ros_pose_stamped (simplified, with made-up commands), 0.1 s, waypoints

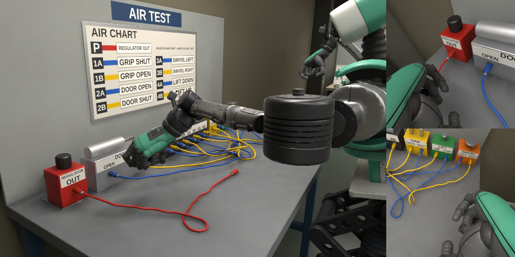R 309 -423 283, -19 40 -90, 93 -21 -29, 20, tips 16 22 106, 17 72 108, 6 43 74, -10 40 66, -22 40 59. L 545 399 98, 30 -15 -94, -53 -85 -3, 21, tips 17 -22 106, 17 -72 107, 6 -44 74, -10 -40 66, -21 -39 60. Base. Camera 35 917 404, 54 -80 -27, -83 -56 0
right_pose: {position: {x: 0.3088, y: -0.4228, z: 0.2829}, orientation: {x: -0.778, y: -0.586, z: -0.049, w: 0.223}}
right_gripper: {position: 0.0205}
right_thumb: {thumb_x: 0.0163, thumb_y: 0.0220, thumb_z: 0.1059}
right_index: {index_x: 0.0166, index_y: 0.0716, index_z: 0.1078}
right_middle: {middle_x: 0.0060, middle_y: 0.0433, middle_z: 0.0742}
right_ring: {ring_x: -0.0098, ring_y: 0.0400, ring_z: 0.0658}
right_little: {little_x: -0.0216, little_y: 0.0395, little_z: 0.0591}
left_pose: {position: {x: 0.5454, y: 0.3986, z: 0.0985}, orientation: {x: 0.947, y: -0.272, z: 0.167, w: 0.033}}
left_gripper: {position: 0.0207}
left_thumb: {thumb_x: 0.0168, thumb_y: -0.0223, thumb_z: 0.1062}
left_index: {index_x: 0.0167, index_y: -0.0721, index_z: 0.1072}
left_middle: {middle_x: 0.0060, middle_y: -0.0438, middle_z: 0.0741}
left_ring: {ring_x: -0.0101, ring_y: -0.0403, ring_z: 0.0662}
left_little: {little_x: -0.0212, little_y: -0.0390, little_z: 0.0597}
base: {forward: 0.0000, left: 0.0000, turn_left: 0.000}

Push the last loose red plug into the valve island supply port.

right_pose: {position: {x: 0.3091, y: -0.4226, z: 0.2826}, orientation: {x: -0.778, y: -0.585, z: -0.049, w: 0.222}}
right_gripper: {position: 0.0212}
right_thumb: {thumb_x: 0.0162, thumb_y: 0.0215, thumb_z: 0.1061}
right_index: {index_x: 0.0162, index_y: 0.0725, index_z: 0.1074}
right_middle: {middle_x: 0.0063, middle_y: 0.0436, middle_z: 0.0738}
right_ring: {ring_x: -0.0098, ring_y: 0.0400, ring_z: 0.0659}
right_little: {little_x: -0.0214, little_y: 0.0395, little_z: 0.0588}
left_pose: {position: {x: 0.5327, y: 0.3515, z: 0.1022}, orientation: {x: 0.919, y: -0.351, z: 0.171, w: 0.059}}
left_gripper: {position: 0.0213}
left_thumb: {thumb_x: 0.0170, thumb_y: -0.0217, thumb_z: 0.1062}
left_index: {index_x: 0.0164, index_y: -0.0724, index_z: 0.1071}
left_middle: {middle_x: 0.0065, middle_y: -0.0438, middle_z: 0.0746}
left_ring: {ring_x: -0.0101, ring_y: -0.0403, ring_z: 0.0653}
left_little: {little_x: -0.0209, little_y: -0.0389, little_z: 0.0597}
base: {forward: -0.0002, left: 0.0000, turn_left: 0.000}
